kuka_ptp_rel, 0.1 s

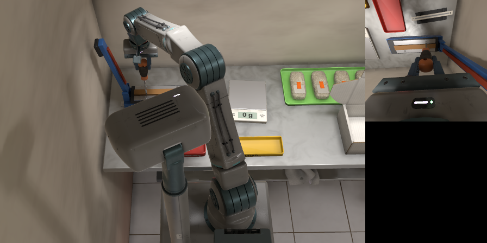R joints -20 31 15 84 -8 63 33, 553 283 1115, 4 3 -100, -5 100 3, 31. Torso joints 588. Base. Camera -448 110 2315, 54 2 -84, 0 -100 -3

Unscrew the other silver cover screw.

PTP_REL {A1 -2.22, A2 0.00, A3 -2.92, A4 -0.30, A5 1.23, A6 0.42, A7 11.60}
GRIP(21.5)
